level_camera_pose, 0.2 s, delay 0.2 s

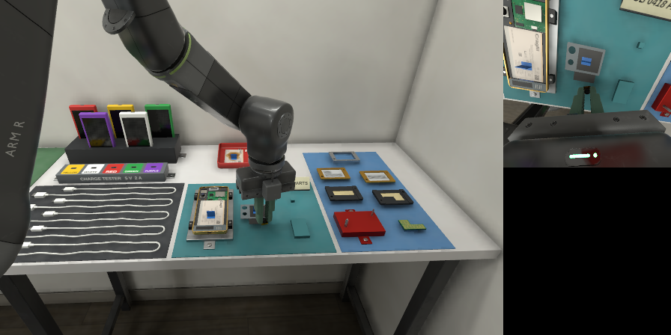R 31 430 483, 0 100 0, 95 0 31, 10. Base. Camera 472, 0 53 85, 100 -1 0
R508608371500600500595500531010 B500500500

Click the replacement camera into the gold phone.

R491600384500600500598500519000
